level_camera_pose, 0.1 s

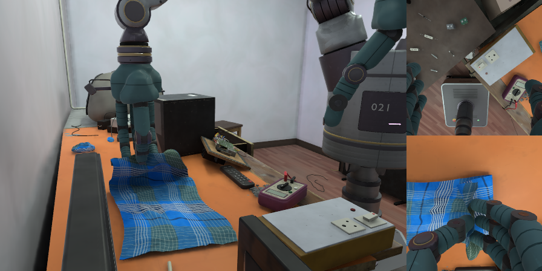R -169 235 741, 0 100 2, -35 -2 94, 0, tips 0 -14 232, 37 5 233, 0 14 236, -37 2 233. L 354 89 487, 0 100 0, -94 0 33, 202, tips 0 120 232, 37 -117 234, 0 -117 234, -37 -117 234. Camera 1117, 0 25 97, 100 0 0
R458559435500600502465498594000t500500500i500500500m500500500r500500500 L588522372500600500406500533202t500500500i500500500m500500500r500500500

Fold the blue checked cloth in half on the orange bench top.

R464562423499600503466497594001t500510496m500491497
